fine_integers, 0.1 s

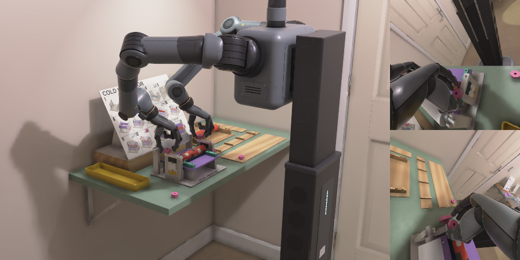R 446 -126 128, 0 -1 -100, -69 -72 0, 32, tips 17 22 124, 26 71 125, 6 71 125, -13 40 66. L 446 88 128, 0 -1 -100, 68 73 0, 32, tips 17 -22 124, 26 -71 125, 6 -71 124, -13 -40 66. Base. Camera -739 1518 799, 56 -77 -31, -80 -59 0
44608,-12583,12804,29089,-11746,98,3209,1663,2219,12378,2567,7060,12485,560,7096,12486,-1311,4013,6619,44593,8844,12784,11537,29159,-55,3243,1664,-2228,12355,2574,-7138,12482,560,-7103,12420,-1309,-3989,6614,0,0,0

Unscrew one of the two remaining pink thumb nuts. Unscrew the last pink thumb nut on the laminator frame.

44457,-12688,12788,25568,-18230,-40,3176,1727,2148,12329,2566,7148,12482,560,7086,12490,-1334,4047,6578,44524,8798,12867,18186,25650,-5,3287,1640,-2191,12351,2625,-7213,12482,560,-7168,12420,-1310,-4002,6682,-2,0,-3
